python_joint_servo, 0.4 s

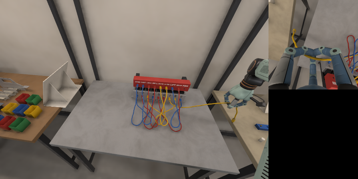R joints 26 37 68 2 70 -109, 545 -267 1073, 1 -1 -100, 14 99 -1, 0, tips 0 -6 132, 4 3 132, -6 2 132. Torso joints 305. Base. Camera 54 222 1565, 75 11 -66, 14 -99 0
arm.servo_j([0.458, 0.644, 1.182, 0.043, 1.215, -1.900])
arm.gripper.move(0.000)
arm.move_thumb(0.000, -0.006, 0.132)
arm.move_index(0.004, 0.003, 0.132)
arm.move_middle(-0.006, 0.002, 0.132)
torso.move(0.305)
base.move(0.000, 0.000, 0.000)

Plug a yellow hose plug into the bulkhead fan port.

arm.servo_j([0.459, 0.643, 1.182, 0.045, 1.216, -1.902])
arm.gripper.move(0.020)
arm.move_thumb(0.000, 0.013, 0.116)
arm.move_index(-0.020, -0.011, 0.105)
arm.move_middle(0.018, -0.010, 0.108)
